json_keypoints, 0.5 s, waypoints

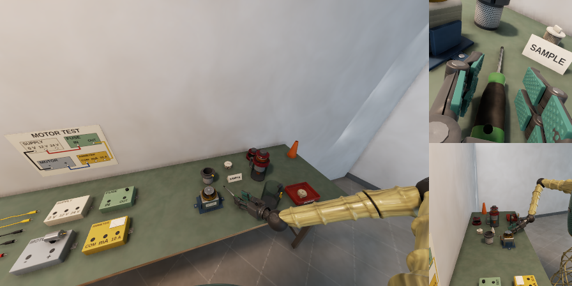R 640 -187 896, 78 51 -35, 55 -84 0, 51. Base. Camera 140 -6 1618, 83 -5 -56, -6 -100 0
{"arm": {"points": [546.1, -248.8, 938.9, 620.5, -157.6, 896.5, 659.2, -216.8, 896.2]}, "base": [0.0, 0.0, 0.000]}

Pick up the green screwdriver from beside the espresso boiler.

{"arm": {"points": [545.6, -248.7, 921.5, 620.1, -157.6, 879.1, 658.8, -216.8, 878.9]}, "base": [-0.1, 0.0, 0.000]}
